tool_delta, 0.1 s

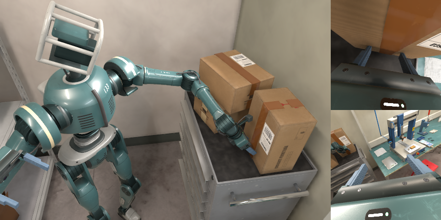R -365 583 379, 90 34 -28, -28 -4 -96, 110. L 375 871 762, 65 75 9, 15 -2 -99, 77. Camera 938, -1 65 76, 100 1 0

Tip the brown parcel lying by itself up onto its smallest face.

R500500500 L530501480500503500500
